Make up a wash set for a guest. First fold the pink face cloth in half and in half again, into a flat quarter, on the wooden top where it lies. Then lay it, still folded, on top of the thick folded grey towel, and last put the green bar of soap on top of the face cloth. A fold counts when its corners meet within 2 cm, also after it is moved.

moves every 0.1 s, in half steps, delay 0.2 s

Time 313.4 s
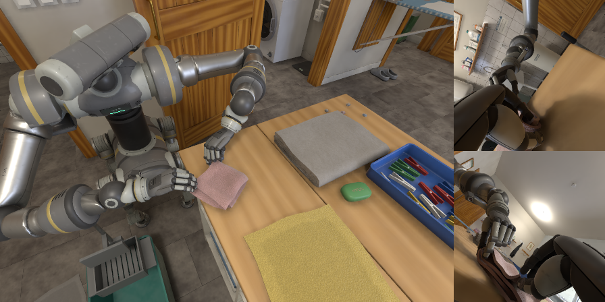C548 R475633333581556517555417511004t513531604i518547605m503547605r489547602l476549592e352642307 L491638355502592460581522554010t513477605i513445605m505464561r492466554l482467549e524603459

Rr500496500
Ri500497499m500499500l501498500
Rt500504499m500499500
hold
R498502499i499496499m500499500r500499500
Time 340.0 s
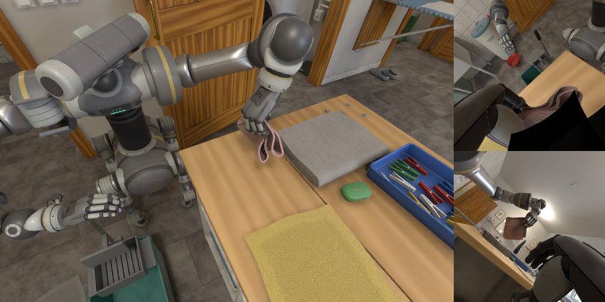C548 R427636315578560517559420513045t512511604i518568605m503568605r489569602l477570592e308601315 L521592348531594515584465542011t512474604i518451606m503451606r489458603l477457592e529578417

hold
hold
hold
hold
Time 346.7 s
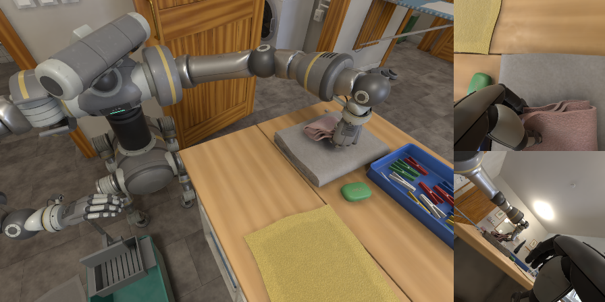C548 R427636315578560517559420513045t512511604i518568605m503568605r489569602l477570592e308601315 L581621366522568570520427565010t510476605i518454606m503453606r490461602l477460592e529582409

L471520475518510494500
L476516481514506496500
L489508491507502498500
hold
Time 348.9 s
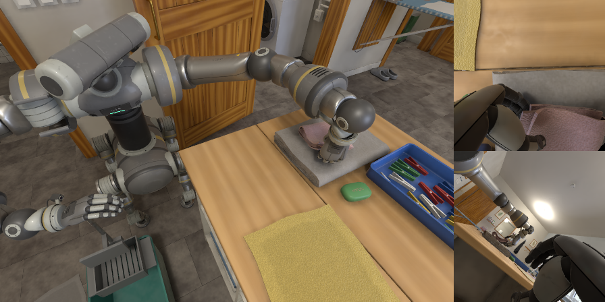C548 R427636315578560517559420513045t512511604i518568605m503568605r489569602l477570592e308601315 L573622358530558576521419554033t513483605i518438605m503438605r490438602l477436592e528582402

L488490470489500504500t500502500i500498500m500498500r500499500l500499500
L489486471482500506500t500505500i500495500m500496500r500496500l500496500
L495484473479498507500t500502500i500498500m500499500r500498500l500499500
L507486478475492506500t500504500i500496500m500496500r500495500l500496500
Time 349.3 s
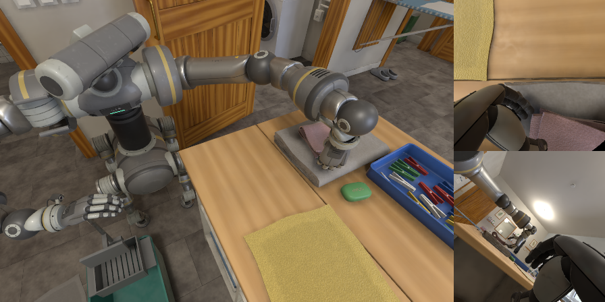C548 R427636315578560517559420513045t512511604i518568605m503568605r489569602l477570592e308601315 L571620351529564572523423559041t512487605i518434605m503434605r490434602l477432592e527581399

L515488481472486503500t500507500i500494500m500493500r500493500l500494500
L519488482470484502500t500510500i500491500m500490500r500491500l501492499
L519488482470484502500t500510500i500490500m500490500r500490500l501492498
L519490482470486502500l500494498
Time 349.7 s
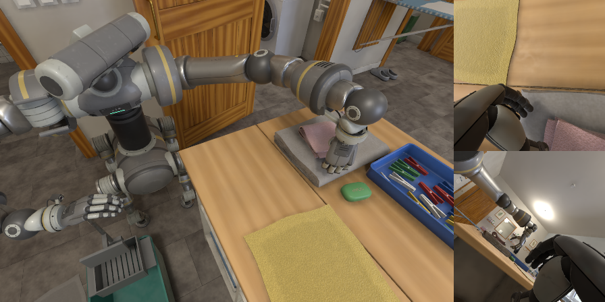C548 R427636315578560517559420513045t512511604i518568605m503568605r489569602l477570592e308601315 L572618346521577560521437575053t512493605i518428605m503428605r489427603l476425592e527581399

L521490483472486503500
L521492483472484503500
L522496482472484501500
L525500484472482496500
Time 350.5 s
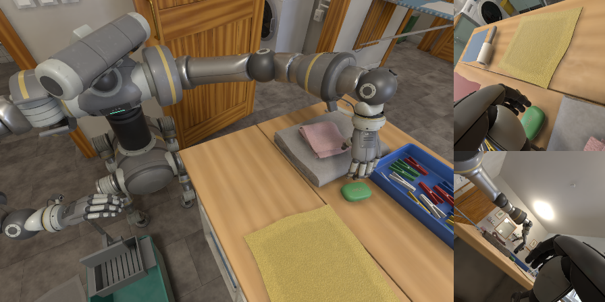C548 R427636315578560517559420513045t512511604i518568605m503568605r489569602l477570592e308601315 L582616338511596526498474597070t512502605i518420605m503420605r489419603l476418589e529584406

L528510487475480493500
L529510489475480493500
L523508490481484495500
L511504496490492497500
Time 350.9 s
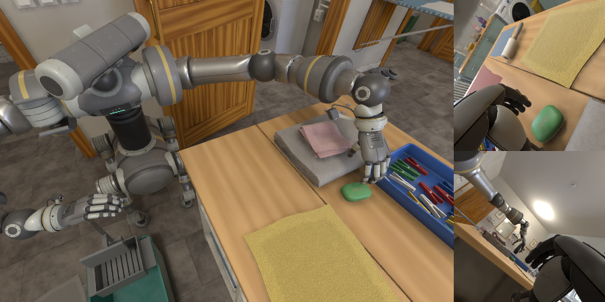C548 R427636315578560517559420513045t512511604i518568605m503568605r489569602l477570592e308601315 L589619334514599509482493598070t512502605i518420605m503420605r489419603l476418589e531587412

L503502500
hold
hold
L501524486502500501500t500501500i500499500m500499500
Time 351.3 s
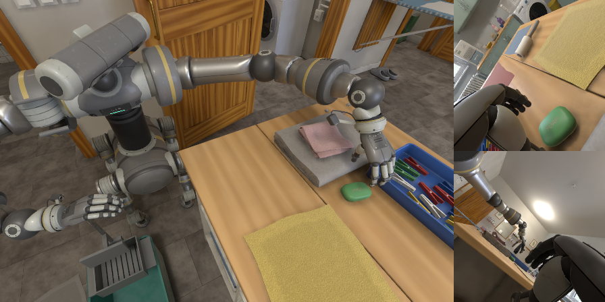C548 R427636315578560517559420513045t512511604i518568605m503568605r489569602l477570592e308601315 L591619334516599503477501597070t512502605i518420605m503420605r489419603l476418589e531588413

L501546473
L500554474502498501500
L501546483
L499540492
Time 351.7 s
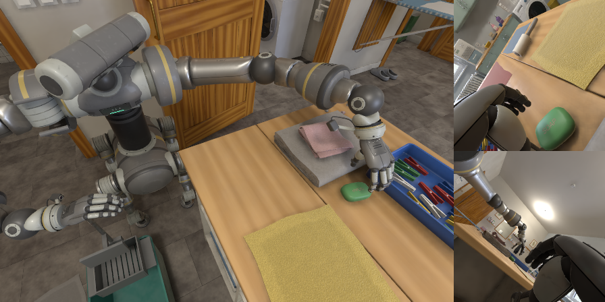C548 R427636315578560517559420513045t512511604i518568605m503568605r489569602l477570592e308601315 L591626330515599504477500597071t512503605i518419605m503419605r489419603l476418589e531590409

L498538496
L500536500
L500532500
L500520500
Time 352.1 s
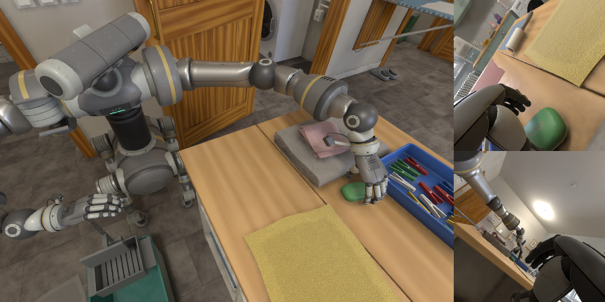C548 R427636315578560517559420513045t512511604i518568605m503568605r489569602l477570592e308601315 L591635328515599504476499597072t512503605i518419605m503419605r489419603l476418589e531593409

hold
hold
Lt500499500i500502500m500502500
Lt500495500i500505500m500505500r500504500l500503501
Lt500492500i500508500m500509500r500507500l500506502
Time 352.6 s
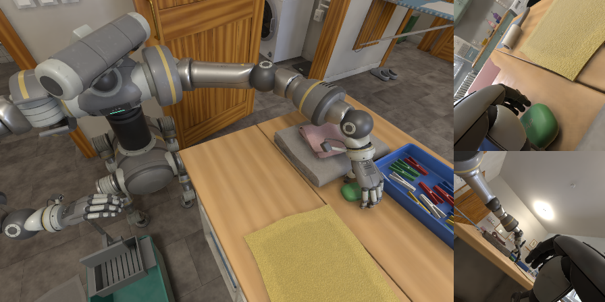C548 R427636315578560517559420513045t512511604i518568605m503568605r489569602l477570592e308601315 L591638328515599504476500597071t512503605i518419605m503419605r489419603l476418589e531594409

Lt500490500i500510500m500510500r500510500l500508502
L500500500t500490500i500511500m500510500r500511500l500509501
Lt500496500i500505500m500505500r500504500l501508501
Lt500501500i500501500m501500500r500504500
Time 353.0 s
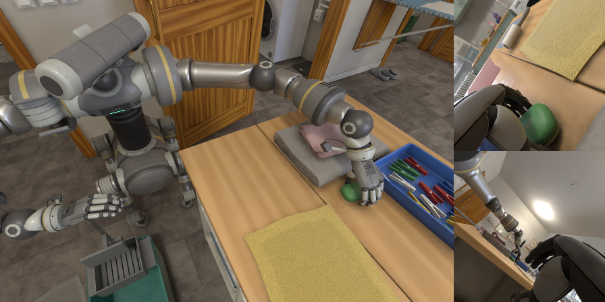C548 R427636315578560517559420513045t512511604i518568605m503568605r489569602l477570592e308601315 L591638328515599504476499597050t512493605i518431605m503430605r489429603l476428591e531594409

Lt500494500i500502500m500501500r500504500l500504500
Lt501486499i500506500m500503500
Lt501481498i500509499m500505499r500503499
Lt501483498r500503499
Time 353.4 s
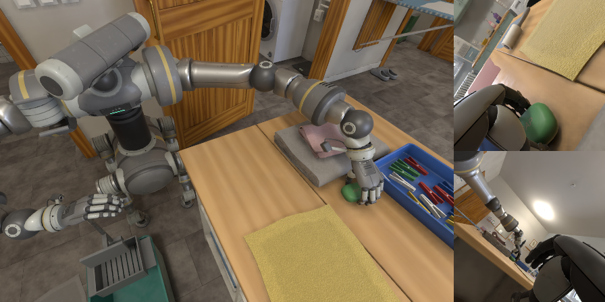C548 R427636315578560517559420513045t512511604i518568605m503568605r489569602l477570592e308601315 L591638328515599504476500597048t513492605i518432605m503431605r489433603l477434592e531594409

Lt500482497i500511498m500507498l500502500
Lt500481497m500507499l500503500
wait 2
L500472500
L500442503
L496426512498500499500e501478511
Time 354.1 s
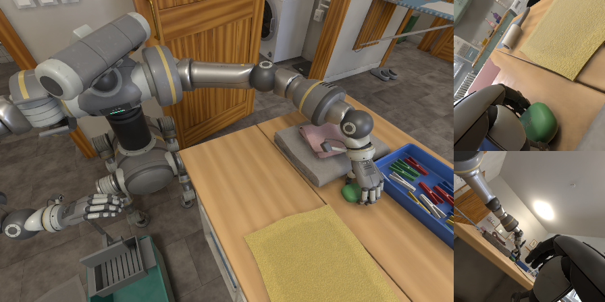C548 R427636315578560517559420513045t512511604i518568605m503568605r489569602l477570592e308601315 L591638328515599504476499597046t513491605i518433605m503432605r489434602l477437592e531594409

L491424521e503480522
L487422536
L483422548
L478438564499498502500
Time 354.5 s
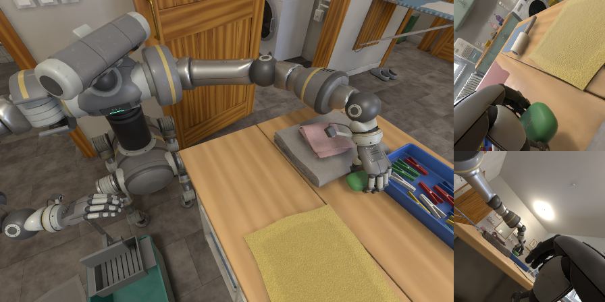C548 R427636315578560517559420513045t512511604i518568605m503568605r489569602l477570592e308601315 L590622332515599504476500597046t513491605i518433605m503432605r489434602l477437592e531588414

L473460576499496502500
L470482586500494500500t499481497i499510499m501507499
L468492589500492500500
L468500589502492501500
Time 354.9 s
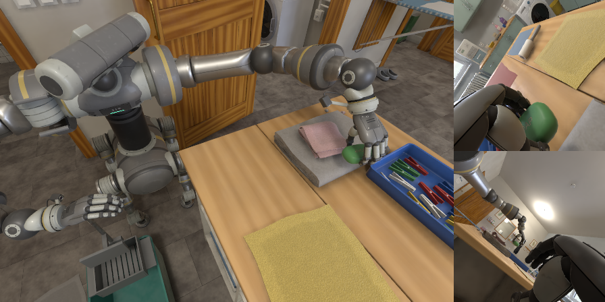C548 R427636315578560517559420513045t512511604i518568605m503568605r489569602l477570592e308601315 L585610346515599503474501597046t513491605i518433605m503432605r489434602l477437592e531588432

L470508583502494501500
L477522565
L483534545500498500500
L490536523
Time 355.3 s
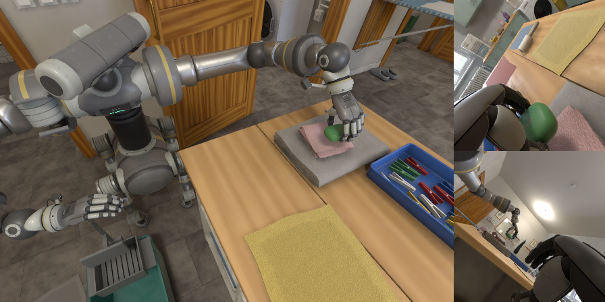C548 R427636315578560517559420513045t512511604i518568605m503568605r489569602l477570592e308601315 L578611365515599504469501595046t513491604i517433605m504432605r489434602l477437592e528595450

L495532509
L499530502
L500526497
L501514496
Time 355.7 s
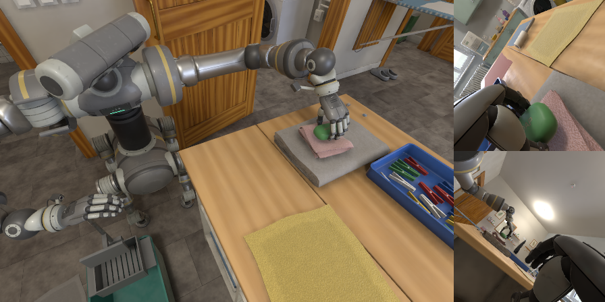C548 R427636315578560517559420513045t512511604i518568605m503568605r489569602l477570592e308601315 L576619370515599505468501595046t513491604i517433605m504432605r489434602l477437592e526599454

hold
hold
hold
L500500500t499490499i500505499m500503499r500501500
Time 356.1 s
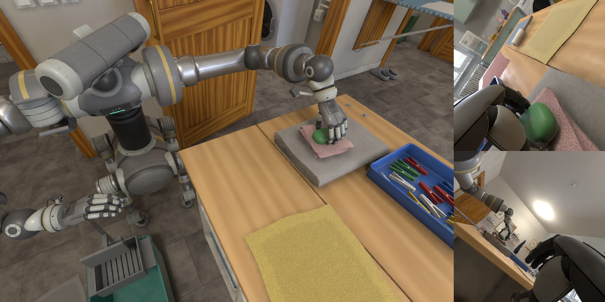C548 R427636315578560517559420513045t512511604i518568605m503568605r489569602l477570592e308601315 L576622369515599504468500595046t513491604i517433605m504432605r489434602l477437592e526599454

Lt500499500i500501500m500501500r500501500
Lt500501500i500499500m500499500r500499500l500499500
Li500499500
Lt500501500i500499500m500499500r500498500l500498500
Li500499500m500498500r500498500l500498500
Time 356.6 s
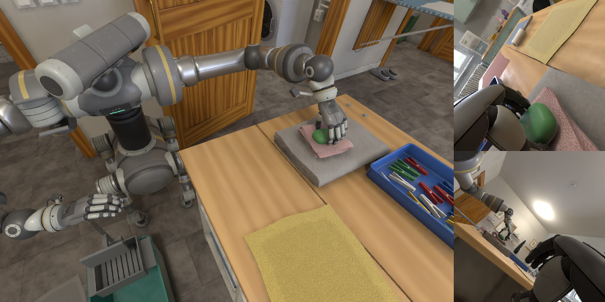C548 R427636315578560517559420513045t512511604i518568605m503568605r489569602l477570592e308601315 L576622369515599504468500595050t513493604i518432605m503431605r489433602l477437592e526599454

Lt500504500i500495500m500495500r500494500l500494500
Lt500504500i500494500m500494500r500493500l500492500
Lt500502500m500496500l501492500
Ll501495500
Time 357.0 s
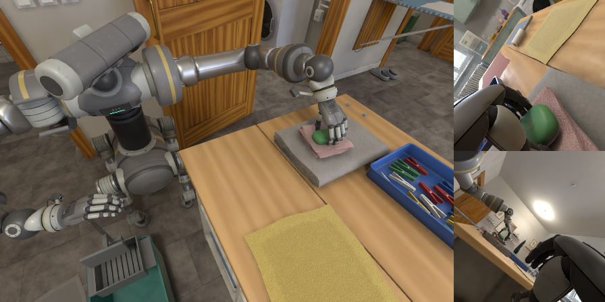C548 R427636315578560517559420513045t512511604i518568605m503568605r489569602l477570592e308601315 L576622369515599504468500595057t512496605i518427605m503426605r489427602l476430592e526599454

L500490500
L498468499l500499500
L495458491500504500500l500498499
L492460478500508503500
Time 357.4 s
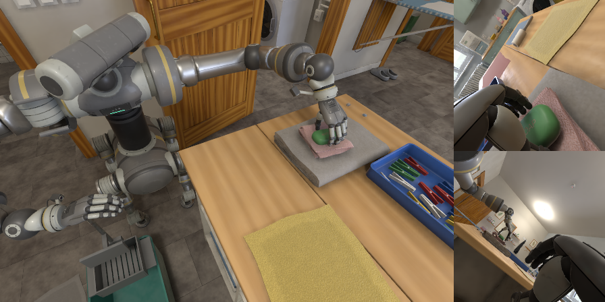C548 R427636315578560517559420513045t512511604i518568605m503568605r489569602l477570592e308601315 L576619369515599505468500595059t512497604i518425605m503425605r489425602l477425592e526598454

L484474462500514503500
L476486446500520503500
L474500439500524503500
L476512440499524504500
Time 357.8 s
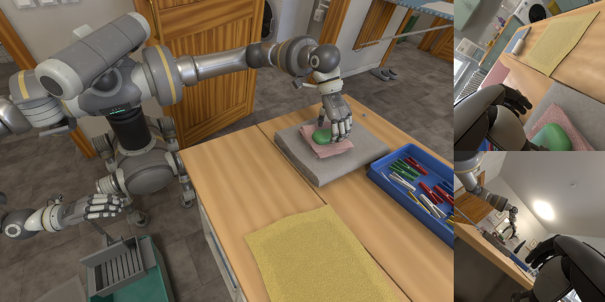C548 R427636315578560517559420513045t512511604i518568605m503568605r489569602l477570592e308601315 L572612361514599503478500598059t512497604i518425605m503425605r489425602l477423591e528594447

L478522450499522504500e506496467
L482528458499518504500e505504471
L488530470499512504500
L494530482499506502500
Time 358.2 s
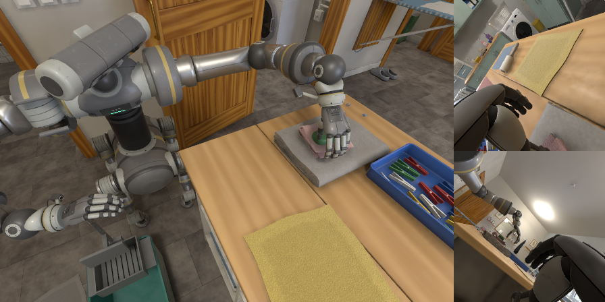C548 R427636315578560517559420513045t512511604i518568605m503568605r489569602l477570592e308601315 L568617350511599501495499600059t512497604i518425605m503425605r489425602l477423591e530592440

L496530492
L497526495
L500520497
L500514500
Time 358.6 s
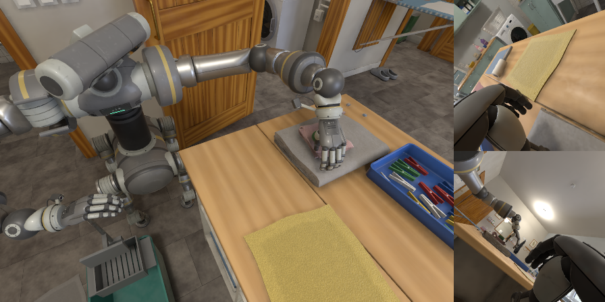C548 R427636315578560517559420513045t512511604i518568605m503568605r489569602l477570592e308601315 L566623347510600500497500600059t512497604i518425605m503425605r489425602l477423591e530593439

L502510501
hold
hold
hold
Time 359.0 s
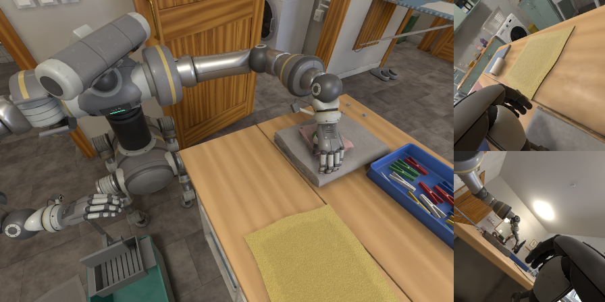C548 R427636315578560517559420513045t512511604i518568605m503568605r489569602l477570592e308601315 L567625347510600500497500600059t512497604i518425605m503425605r489425602l477423591e530594439

L498494499500502500500
L498484499
L494468501
L487454500
L472440503501500498500
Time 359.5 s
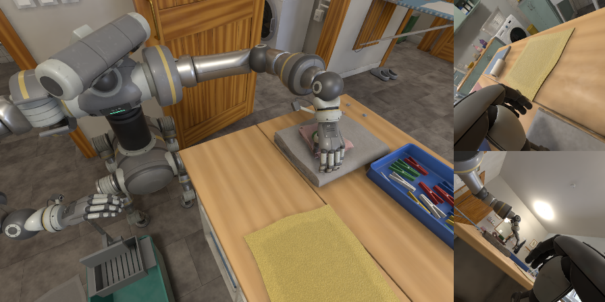C548 R427636315578560517559420513045t512511604i518568605m503568605r489569602l477570592e308601315 L566622347510600500498500600059t512497604i518425605m503425605r489425602l477423591e530593439

L459432506
L450430509
L446428511
L443426511
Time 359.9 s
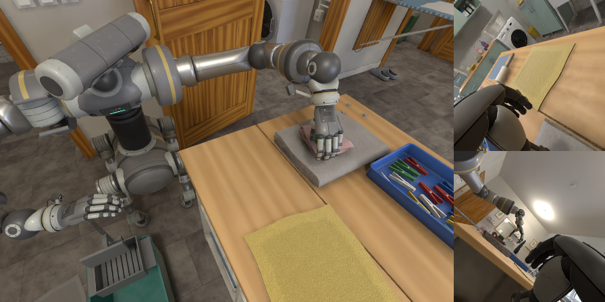C548 R427636315578560517559420513045t512511604i518568605m503568605r489569602l477570592e308601315 L558608348511599501498500600059t512497604i518425605m503425605r489425602l477423591e530590439

L447432509
L468458505
L490486503
hold
